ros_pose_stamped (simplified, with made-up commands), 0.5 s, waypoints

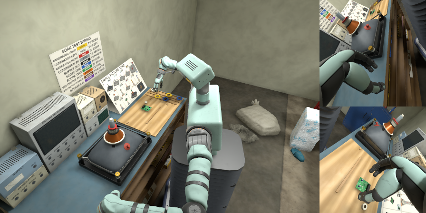R 346 -428 965, 0 1 -100, 43 90 1, 50, tips 13 8 105, 20 70 105, 6 71 105. L 378 464 953, -1 0 -100, -37 93 0, 36, tips 13 -15 104, 20 -63 106, 6 -64 105. Base. Camera 133 874 1868, 12 -77 -63, -99 -16 0
right_pose: {position: {x: 0.3457, y: -0.4279, z: 0.9650}, orientation: {x: 0.223, y: 0.975, z: 0.004, w: 0.000}}
right_gripper: {position: 0.0501}
right_thumb: {thumb_x: 0.0126, thumb_y: 0.0079, thumb_z: 0.1047}
right_index: {index_x: 0.0204, index_y: 0.0704, index_z: 0.1052}
right_middle: {middle_x: 0.0058, middle_y: 0.0709, middle_z: 0.1055}
left_pose: {position: {x: 0.3777, y: 0.4642, z: 0.9534}, orientation: {x: 0.190, y: -0.982, z: 0.000, w: 0.004}}
left_gripper: {position: 0.0361}
left_thumb: {thumb_x: 0.0129, thumb_y: -0.0148, thumb_z: 0.1044}
left_index: {index_x: 0.0200, index_y: -0.0632, index_z: 0.1056}
left_middle: {middle_x: 0.0055, middle_y: -0.0638, middle_z: 0.1054}
base: {forward: 0.0000, left: 0.0000, turn_left: 0.000}

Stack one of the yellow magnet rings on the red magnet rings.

right_pose: {position: {x: 0.2871, y: -0.5827, z: 0.8662}, orientation: {x: 0.217, y: 0.976, z: 0.001, w: 0.000}}
right_gripper: {position: 0.0498}
right_thumb: {thumb_x: 0.0126, thumb_y: 0.0082, thumb_z: 0.1047}
right_index: {index_x: 0.0204, index_y: 0.0699, index_z: 0.1052}
right_middle: {middle_x: 0.0057, middle_y: 0.0705, middle_z: 0.1055}
left_pose: {position: {x: 0.3779, y: 0.4641, z: 0.9534}, orientation: {x: 0.190, y: -0.982, z: 0.000, w: 0.004}}
left_thumb: {thumb_x: 0.0131, thumb_y: -0.0145, thumb_z: 0.1044}
left_index: {index_x: 0.0200, index_y: -0.0633, index_z: 0.1056}
left_middle: {middle_x: 0.0055, middle_y: -0.0639, middle_z: 0.1054}
